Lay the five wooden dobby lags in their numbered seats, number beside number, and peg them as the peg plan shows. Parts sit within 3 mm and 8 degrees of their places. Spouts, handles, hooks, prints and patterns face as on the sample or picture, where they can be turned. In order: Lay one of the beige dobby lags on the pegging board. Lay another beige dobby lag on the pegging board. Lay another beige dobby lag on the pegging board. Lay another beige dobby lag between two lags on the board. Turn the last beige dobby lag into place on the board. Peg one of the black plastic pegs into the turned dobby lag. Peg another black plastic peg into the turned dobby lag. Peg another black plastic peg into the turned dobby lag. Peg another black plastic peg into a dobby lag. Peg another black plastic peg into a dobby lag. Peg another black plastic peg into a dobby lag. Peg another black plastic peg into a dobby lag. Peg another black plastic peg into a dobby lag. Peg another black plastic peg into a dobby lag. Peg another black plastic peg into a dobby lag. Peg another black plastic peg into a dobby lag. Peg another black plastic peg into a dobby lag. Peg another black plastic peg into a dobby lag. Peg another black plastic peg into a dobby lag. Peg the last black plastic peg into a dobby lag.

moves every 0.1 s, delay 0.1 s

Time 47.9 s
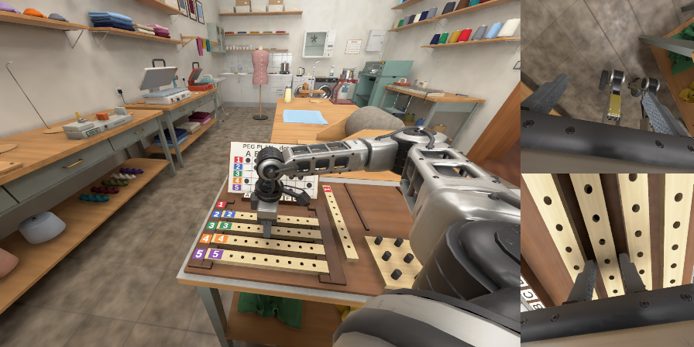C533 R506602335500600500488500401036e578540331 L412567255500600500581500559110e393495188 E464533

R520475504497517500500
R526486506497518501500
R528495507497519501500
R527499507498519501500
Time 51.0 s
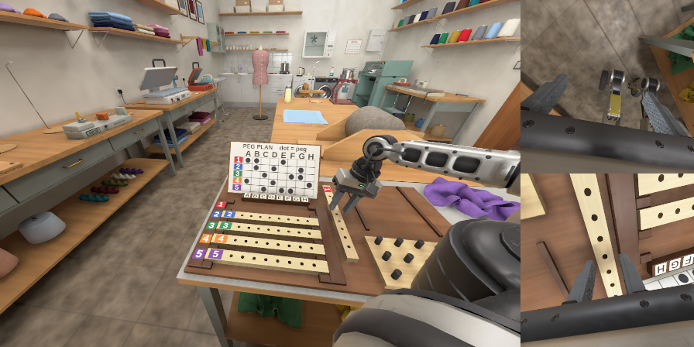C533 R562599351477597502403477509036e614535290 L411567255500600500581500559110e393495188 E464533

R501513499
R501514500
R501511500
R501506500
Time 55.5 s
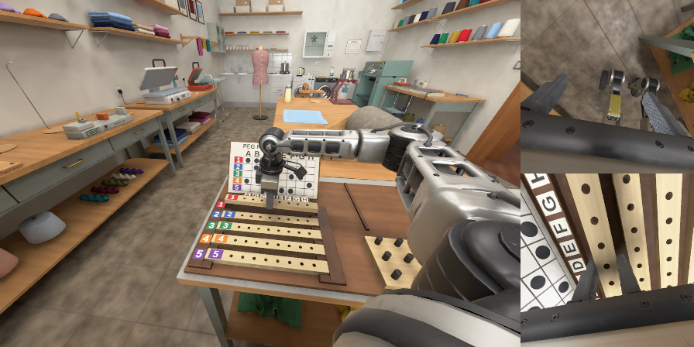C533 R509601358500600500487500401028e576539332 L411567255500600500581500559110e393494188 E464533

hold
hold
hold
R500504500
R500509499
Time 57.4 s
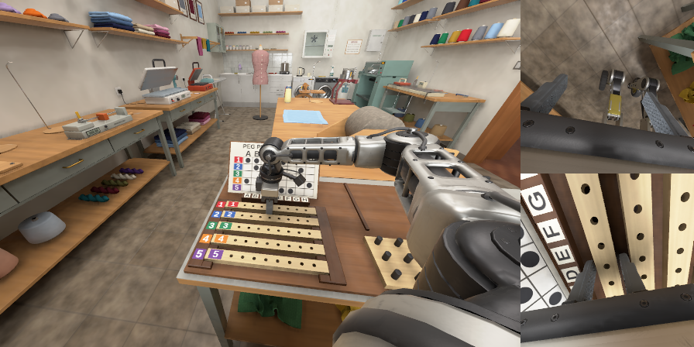C533 R509607358500600500488500401036e575541332 L411567255500600500581500559110e393495188 E464533

R501480499500499500500
R504472494500496500500
R509470487500492500500
R517477476500489500500
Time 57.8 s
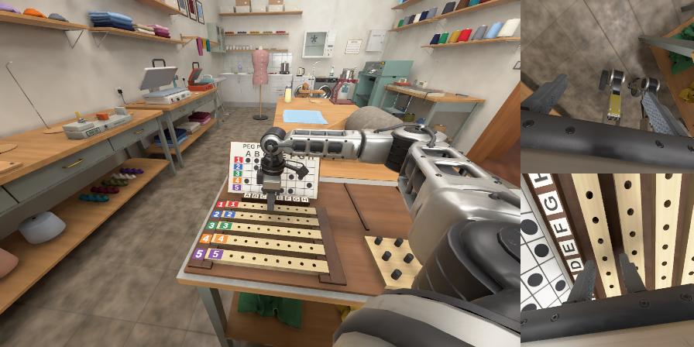C533 R510597356500600500492500400036e577539331 L412567255500600500581500559110e393495188 E464533

R523487466500486500492
R527496461500485499500
R528500460500485500500
R527501460499485500500
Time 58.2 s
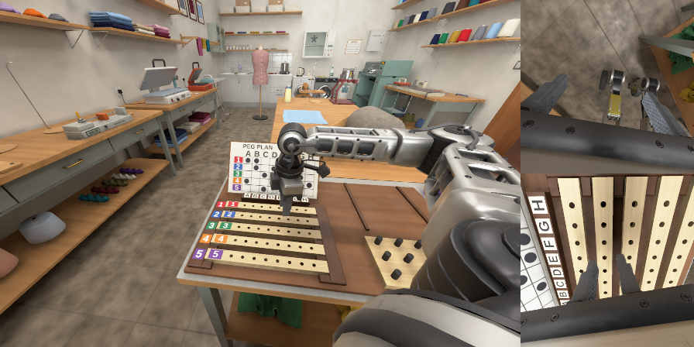C533 R520592342500600501513501401028e588537325 L411567255500600500581500559110e393495188 E464533

R526500462499485500500
R520500470499487500500
R514501480499490499500
R507501490
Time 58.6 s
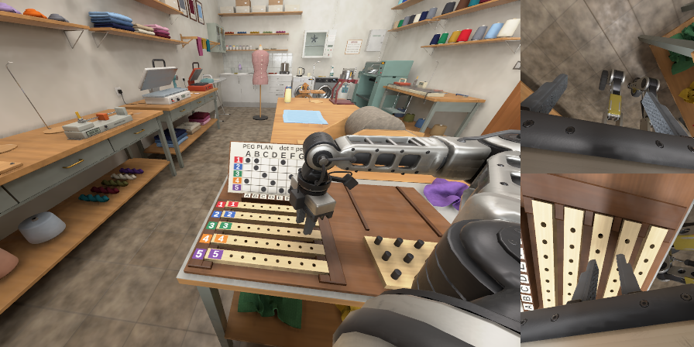C533 R530592327499600500533500406028e600536314 L411567255500600500581500559110e393495188 E464533

R502500497500498500500
hold
R500500500
hold
B500500492
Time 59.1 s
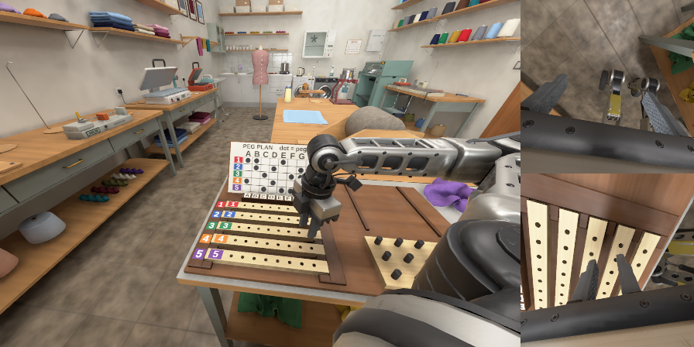C533 R531593326500600500536500407028e602536312 L411567255500600500581500559110e393495188 E464533

B500500478
R501500500 B500500463
L501500501 B500500450
R501500500 B500500439
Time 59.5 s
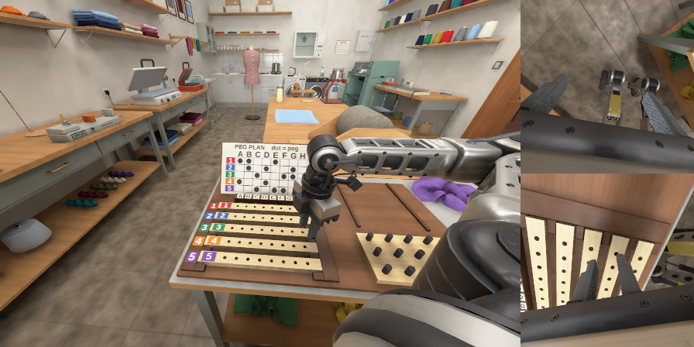C533 R531593326500600500536500407028e602536311 L412567255500600500581500559110e393495188 E464533

R501500500500501500500 B500500432
B500500429
B500500429
B500500432
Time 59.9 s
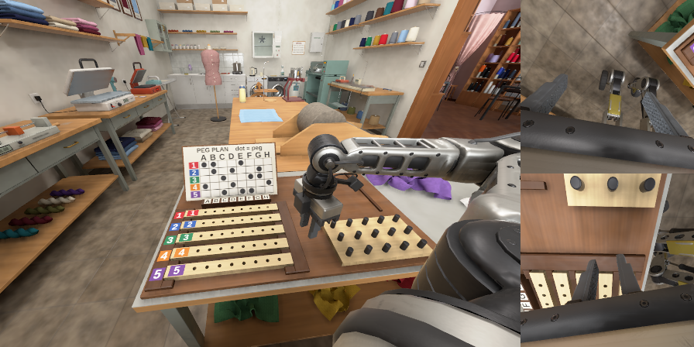C533 R531593326500600500535500406028e602536311 L412567256500600500581500559110e393494188 E464533

B500500439
B500500450
B500500463
R499500500 B500500477
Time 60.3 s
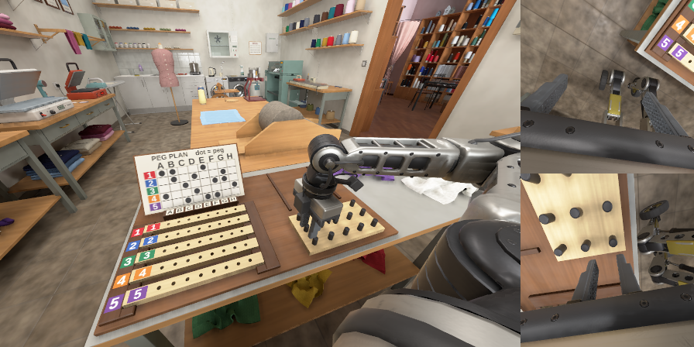C533 R531593325500600500535500406028e602536311 L412567256500600500581500559110e393494188 E464533

hold
R499500500 L499500499
R499500500
R500500500500499500500
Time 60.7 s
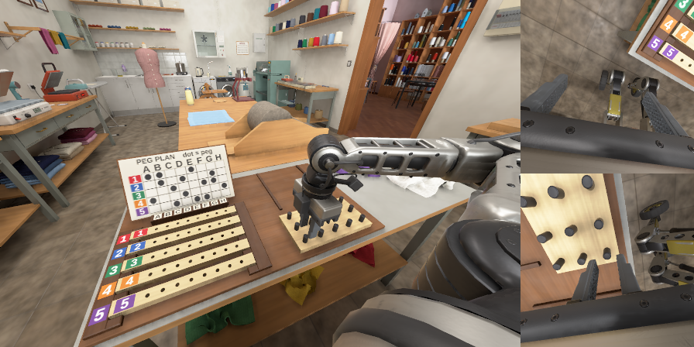C533 R531593326500600500535500406028e602536311 L412567255500600500581500559110e393494188 E464533

hold
R500500500
hold
hold
R500506500
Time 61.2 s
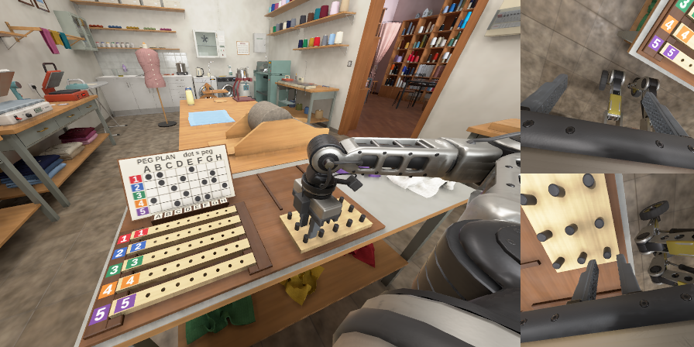C533 R531593326500600500536500407028e602536311 L411567255500600500581500559110e393495188 E464533

R500512500
R501515500
R501516500
R501515500
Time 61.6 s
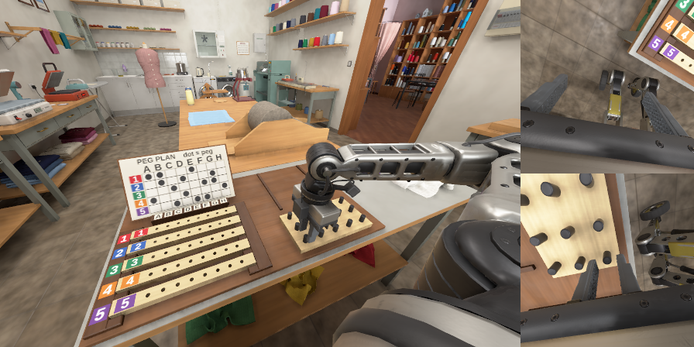C533 R531598326500600500536500407028e602536312 L411567255500600500581500559110e393495188 E464533

R500513500
R500508500
hold
R500500500
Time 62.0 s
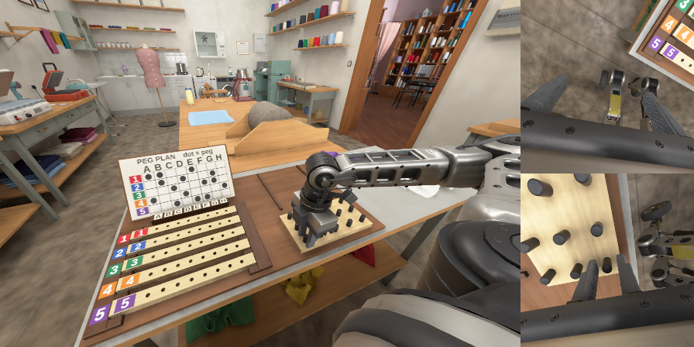C533 R532602325500600500536500407028e602537312 L411567255500600500581500559110e393495188 E464533

R500500500500500500472
hold
R500500500
hold
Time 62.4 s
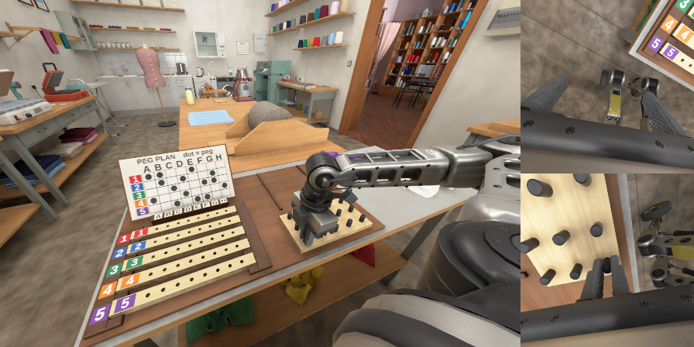C533 R532602325500600500536500407012e602537312 L411567255500600500581500559110e393495188 E464533

R500498500
R500488500
R497478501
R485474501
R470476503
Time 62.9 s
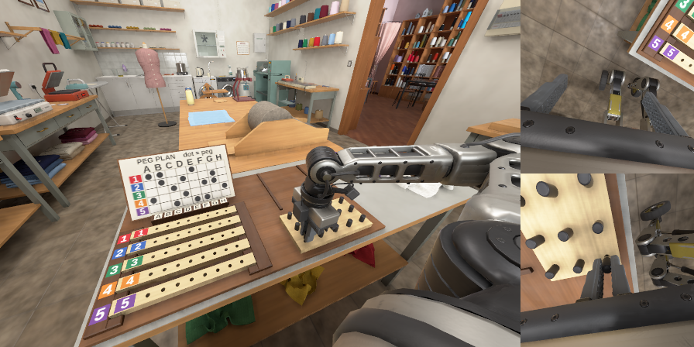C533 R531597326500600500536500407012e602536312 L411567255500600500581500559110e393495188 E464533

R457485504
R448495505
R444499505e445501537
R444500505e443499530
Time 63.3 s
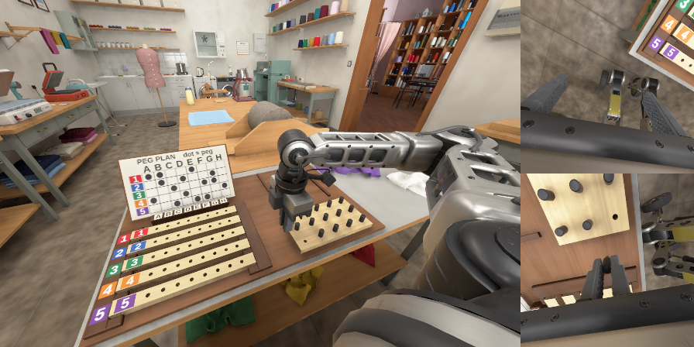C533 R514591327500600500536500407012e586538326 L411567255500600500581500559110e393495188 E464533

R445500506e444501523
R445500505
R444500505
R444500505
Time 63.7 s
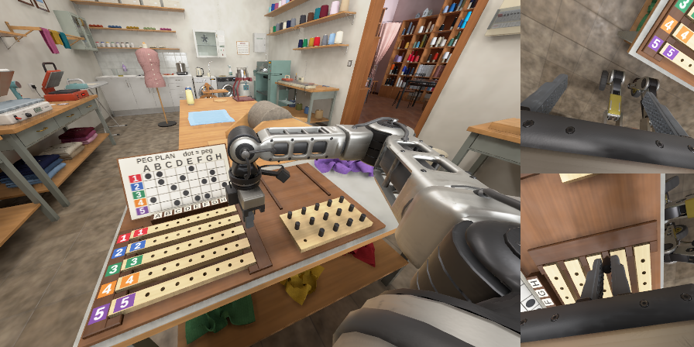C533 R490590330501600500536500407012e561537337 L411567255500600500581500559110e393494188 E464533

R444500505
R444500506
R444500506
R444501506
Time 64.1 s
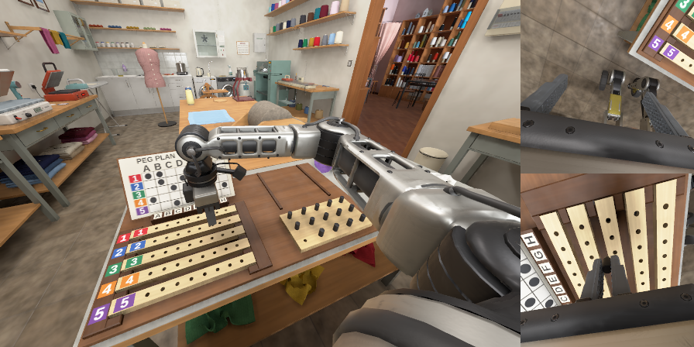C533 R466590332501600500536500407012e537538339 L411567255500600500581500559110e393494188 E464533

R444501506
R445501506
R446501506
R449503506
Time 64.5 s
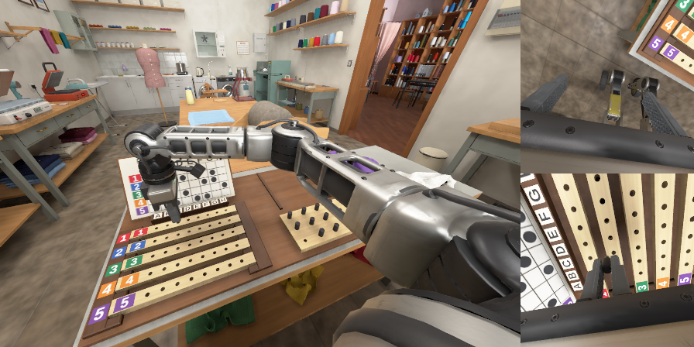C533 R442590334501600500536500407012e514537332 L411567255500600500581500559110e393494188 E464533

R464510505
R481517503
R494515503
hold
